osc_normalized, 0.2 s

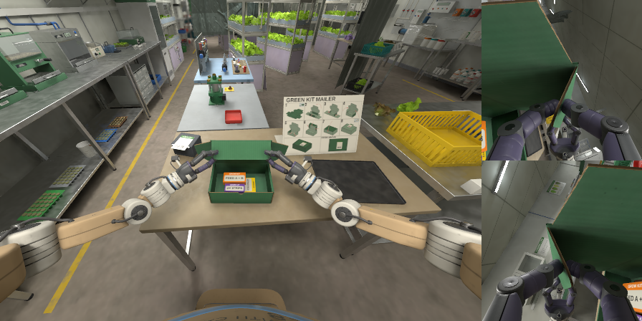R 541 -98 203, 63 76 19, 29 0 -96, 0, tips 0 -5 145, 0 9 146. L 542 94 202, 61 -77 19, -29 1 96, 0, tips 0 6 145, 0 -8 146. Base. Head 0 44. Camera 101 0 598, 72 0 -70, 0 -100 0

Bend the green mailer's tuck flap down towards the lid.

[0.001, 0.001, -0.006, 0.000, 0.000, 0.000, 1.00, 0.000, 0.000, 0.000, 0.000, 0.000, 0.000, -0.004, 0.000, 0.002, 0.000, 0.000, 0.000, 1.00, 0.000, 0.000, 0.000, 0.000, 0.000, 0.000, 0.000, 0.000, 0.000, 0.000, 0.000]
